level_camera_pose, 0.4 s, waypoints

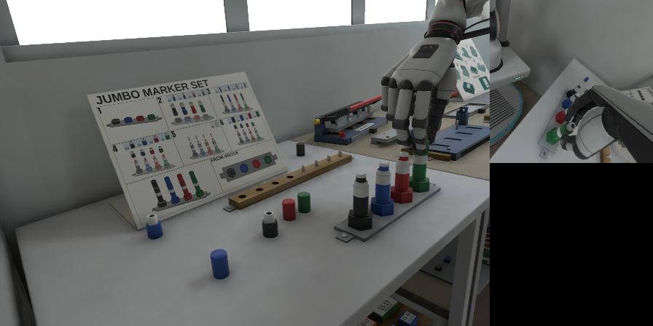R 338 200 648, -2 100 3, -81 0 -59, 29, tips 22 41 177, 34 92 178, 9 92 178, -14 57 94, -30 56 85. Base. Camera 1167, -3 32 95, 100 10 0
R584550412498600503419500441029t500500500i500500500m500500500r500500500l500500500 B500500500

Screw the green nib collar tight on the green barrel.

R584551412500600500431500428029l501499499
